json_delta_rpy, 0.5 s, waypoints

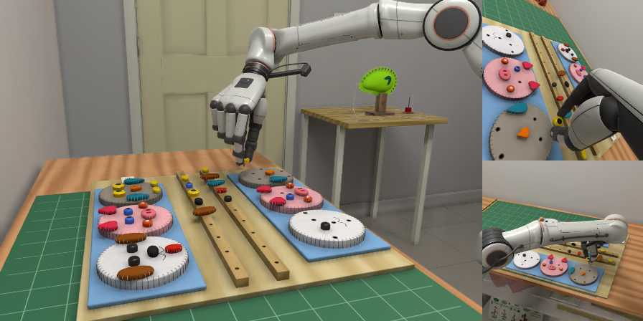R 619 -376 82, 7 4 -100, 71 70 7, 8, tips 22 45 177, 22 86 178, 10 63 92, -15 60 82, -31 59 74. Base. Camera 909 497 321, -30 -92 -26, -95 31 1

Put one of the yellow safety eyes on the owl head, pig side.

{"arm": {"position": {"x": -16.0, "y": 15.7, "z": -2.0}, "rotation": {"roll": 0.6, "pitch": 0.9, "yaw": 21.2}, "grip": 0.00, "thumb": {"thumb_x": 0.8, "thumb_y": 6.8, "thumb_z": -2.6}, "index": {"index_x": 0.9, "index_y": -7.3, "index_z": -1.9}, "middle": {"middle_x": -0.1, "middle_y": 0.0, "middle_z": -0.2}, "ring": {"ring_x": -0.2, "ring_y": 0.3, "ring_z": -0.1}, "little": {"little_x": 0.7, "little_y": 0.5, "little_z": 0.0}}, "base": {"forward": 0.0, "left": -0.3, "turn_left": 0.0}}
